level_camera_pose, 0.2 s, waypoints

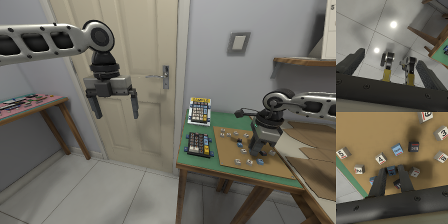R 332 339 313, 0 100 0, 40 0 91, 26. L -165 183 316, 0 100 0, 100 0 0, 110. Base. Camera 355, 0 48 88, 100 0 0
R583585328500600500540500591026 L459546329500600500600500500110 B500500500

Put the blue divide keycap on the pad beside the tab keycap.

R583585328500600500540500591000
